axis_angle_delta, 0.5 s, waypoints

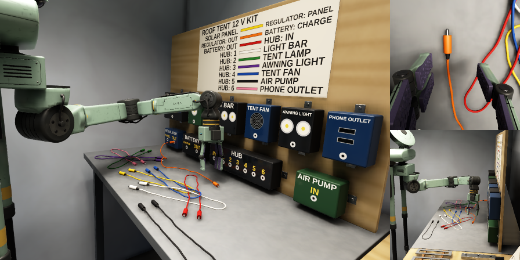R 737 -141 73, -3 -12 -99, -98 18 1, 54. Base. Camera 182 -804 350, 57 80 -16, 82 -58 5

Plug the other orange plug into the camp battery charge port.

position: 0.8 -1.0 -0.4; rotation: -0.50 -0.86 0.06 0.5
base: -0.1 0.0 0.0
